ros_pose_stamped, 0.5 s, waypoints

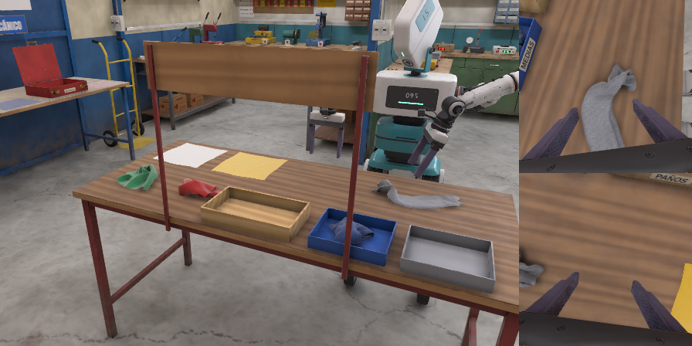R 434 -286 953, 0 0 -100, -4 -100 0, 102. L 418 60 938, 7 -36 -93, -96 -27 4, 105. Base. Camera 1971 86 1523, -85 -36 -39, -39 92 0
right_pose: {position: {x: 0.4337, y: -0.2858, z: 0.9534}, orientation: {x: 1.000, y: -0.018, z: 0.000, w: 0.001}}
right_gripper: {position: 0.1017}
left_pose: {position: {x: 0.4179, y: 0.0603, z: 0.9380}, orientation: {x: 0.784, y: -0.592, z: 0.137, w: 0.127}}
left_gripper: {position: 0.1047}
base: {forward: 0.0000, left: 0.0000, turn_left: 0.000}

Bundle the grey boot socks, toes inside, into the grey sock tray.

right_pose: {position: {x: 0.4337, y: -0.2859, z: 0.9530}, orientation: {x: 1.000, y: -0.018, z: 0.000, w: 0.001}}
left_pose: {position: {x: 0.4234, y: 0.1055, z: 0.9421}, orientation: {x: 0.907, y: -0.409, z: 0.085, w: 0.050}}
left_gripper: {position: 0.0987}
base: {forward: 0.0001, left: 0.0000, turn_left: 0.000}
